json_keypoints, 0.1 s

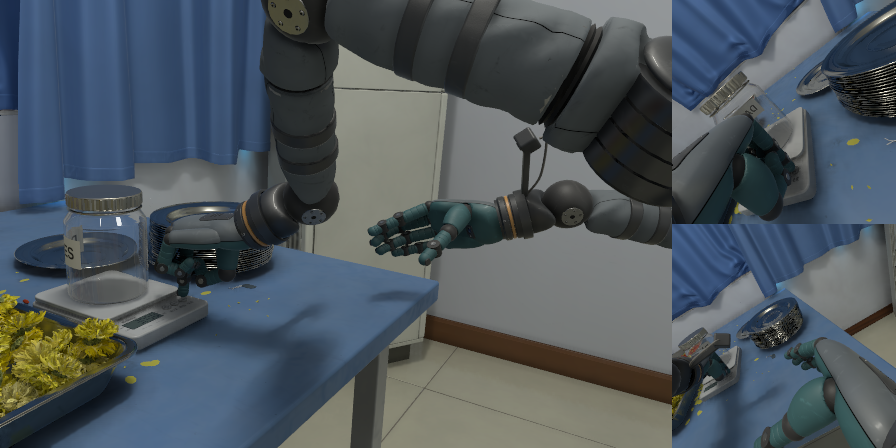R 436 211 99, -19 89 -42, 98 21 0, 96, tips 15 -12 123, 21 106 124, 4 107 125, -13 106 122, -28 105 102. L 468 491 40, 20 32 -93, -49 -79 -38, 0, tips 21 -44 80, 18 -47 124, 6 -44 74, -10 -40 66, -22 -38 60. Camera -251 512 316, 93 -28 -25, -28 -96 5
{"right": {"points": [459.1, 104.8, 149.1, 379.6, 199.3, 98.7, 493.1, 223.5, 98.9], "thumb": [15.4, -12.1, 123.0], "index": [21.1, 106.1, 124.0], "middle": [3.7, 106.6, 125.4], "ring": [-12.9, 106.5, 122.0], "little": [-27.8, 104.5, 102.1]}, "left": {"points": [444.4, 452.9, 150.9, 463.3, 483.3, 35.9, 473.1, 499.1, 43.4], "thumb": [21.1, -43.7, 80.4], "index": [17.7, -47.4, 124.5], "middle": [5.8, -44.0, 74.3], "ring": [-10.1, -40.2, 66.0], "little": [-22.5, -38.3, 60.3]}}

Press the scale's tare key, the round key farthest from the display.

{"right": {"points": [459.2, 104.8, 148.9, 379.8, 199.2, 98.6, 493.2, 223.5, 98.8], "thumb": [15.3, -11.8, 122.7], "index": [21.3, 106.9, 123.6], "middle": [3.8, 106.3, 125.4], "ring": [-12.8, 106.4, 122.1], "little": [-27.7, 104.7, 102.1]}, "left": {"points": [445.0, 452.6, 142.9, 464.0, 483.1, 28.0, 473.9, 498.8, 35.5], "thumb": [21.2, -44.3, 80.9], "index": [17.3, -48.3, 124.3], "middle": [5.8, -44.0, 74.2], "ring": [-10.3, -40.0, 66.7], "little": [-22.5, -38.4, 60.2]}}
